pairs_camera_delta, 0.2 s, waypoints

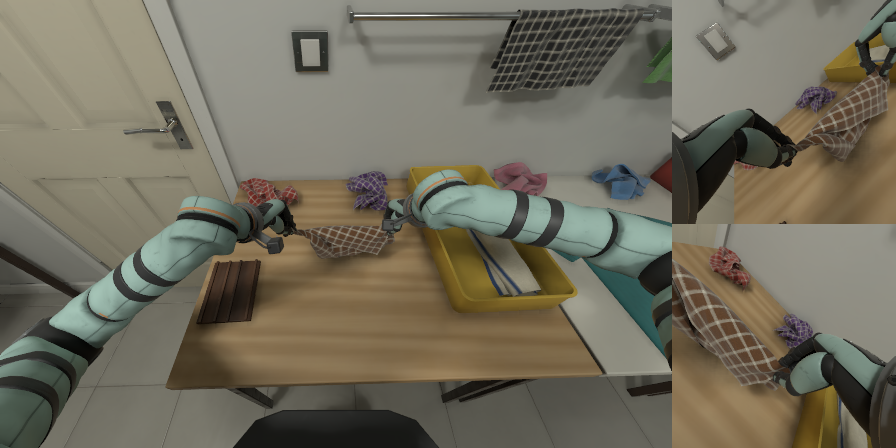R 123 18 557, -10 69 71, -11 -72 69, 0, tips 13 39 102, 18 48 106, 4 44 104. L -98 14 516, 26 52 81, -15 85 -50, 0, tips 15 -40 103, 19 -45 106, 4 -33 102. Base. Head 0 40. Camera 558, 0 -67 -74

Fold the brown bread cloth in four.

R: position x=+1 y=+29 z=-11 rotation rx=-3.1 ry=+0.1 rz=-1.4 grip=+1 thumb thumb_x=+4 thumb_y=+24 thumb_z=-14 index index_x=-2 index_y=-24 index_z=-12 middle middle_x=+1 middle_y=-9 middle_z=-5 | L: position x=+1 y=+31 z=-7 rotation rx=-1.0 ry=-0.8 rz=+1.4 grip=+1 thumb thumb_x=+2 thumb_y=-28 thumb_z=-18 index index_x=-4 index_y=+27 index_z=-15 middle middle_x=+1 middle_y=+6 middle_z=-4 | base forward=+0 left=+0 turn_left=+0.0
